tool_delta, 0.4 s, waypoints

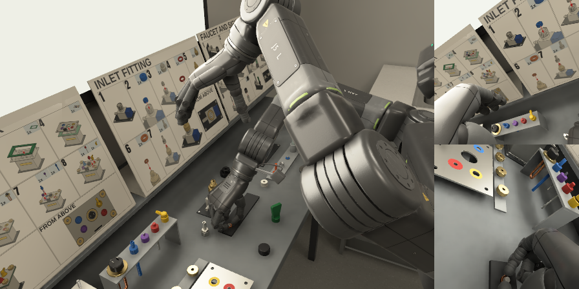R -9 633 659, 0 100 0, -83 0 -56, 2, tips 18 34 107, 18 58 109, 7 43 74, -10 40 66, -21 39 59. L -22 288 601, 0 100 0, 97 0 -23, 96, tips 15 12 123, 21 -106 124, 4 -106 125, -13 -107 122, -28 -104 102. Base. Camera 638, -3 51 86, 100 6 0

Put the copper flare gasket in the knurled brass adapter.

R497498476500500502498t500502497i501495497m500500497r500500497l501500497 L500500500 B500500500
